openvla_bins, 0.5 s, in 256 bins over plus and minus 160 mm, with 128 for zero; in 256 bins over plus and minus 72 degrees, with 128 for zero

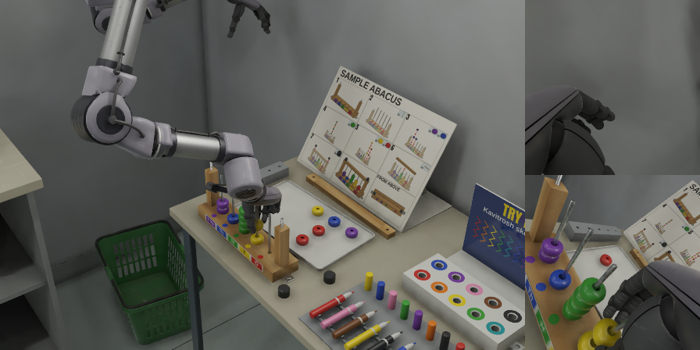R -14 113 1607, 1 83 56, 36 -52 77, 29, tips 15 25 124, 23 70 126, 5 69 125, -12 43 56, -28 40 51. L -42 -437 2070, 0 83 56, -93 20 -29, 96, tips 15 12 123, 26 -105 124, 5 -106 125, -16 -106 122, -40 -102 103. Base. Camera 1073, 0 -83 -55

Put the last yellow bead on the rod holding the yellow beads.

132 82 102 128 128 128 114 128 122 128 129 133 128 128 133 128 128 127 133 128 127 133 128 128 128 128 128 128 255 128 128 128 128 128 128 128 128 128 128 128 128 128 128 128 128 128 128
